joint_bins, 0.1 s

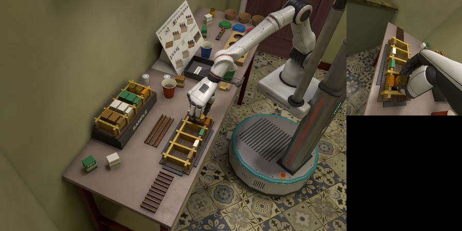R joints -78 24 92 7 33 -34, 157 687 94, 2 -1 -100, -4 100 -1, 28, tips 22 41 176, 34 91 178, 9 90 178, -14 60 80, -31 59 72. Torso joints 461. Base. Camera -485 1440 1188, 50 -44 -75, -65 -76 1

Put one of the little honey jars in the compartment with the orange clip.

128 129 129 130 126 127 25 128 128 128 128 128 128 128 128 128 128 128 128 128 128 128 128 128 128 128
